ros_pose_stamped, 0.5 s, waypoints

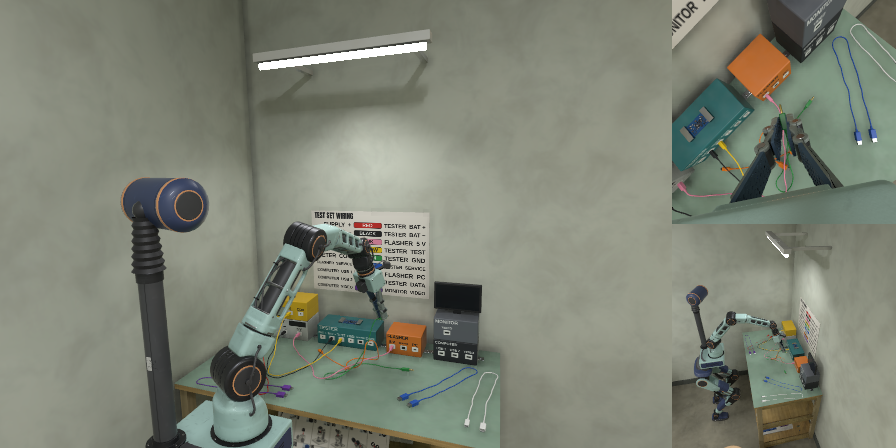R 653 -186 952, 33 -19 -92, -51 -86 0, 10. Base. Camera -755 -580 1510, 92 37 -15, 37 -93 -3
pose: {position: {x: 0.6529, y: -0.1863, z: 0.9521}, orientation: {x: 0.947, y: -0.258, z: 0.187, w: 0.051}}
gripper: {position: 0.0099}
base: {forward: 0.0000, left: 0.0000, turn_left: 0.000}

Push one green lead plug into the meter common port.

pose: {position: {x: 0.6247, y: -0.1283, z: 1.1272}, orientation: {x: 0.970, y: -0.141, z: 0.198, w: 0.030}}
gripper: {position: 0.0001}
